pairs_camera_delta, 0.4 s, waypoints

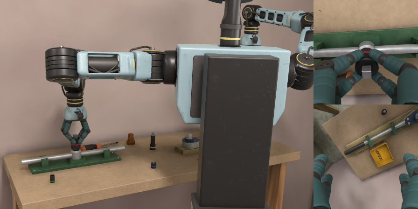R 398 -171 1684, -3 97 22, -100 -3 -2, 112, tips 19 -66 131, 19 66 131, -19 66 131, -19 -66 131. L -305 132 1467, -3 97 25, -91 8 -40, 7, tips 20 12 128, 19 -11 129, -19 -11 130, -19 14 130. Base. Camera 568, 3 -97 -23

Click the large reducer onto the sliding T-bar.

R: position x=+1 y=+0 z=-1 rotation rx=+0.1 ry=+0.0 rz=+0.0 | L: position x=-2 y=+17 z=+4 grip=-7 thumb thumb_x=-1 thumb_y=-26 thumb_z=-16 index index_x=+0 index_y=+40 index_z=-33 middle middle_x=+0 middle_y=+39 middle_z=-33 ring ring_x=+0 ring_y=-42 ring_z=-32 | base forward=+0 left=+0 turn_left=+0.0
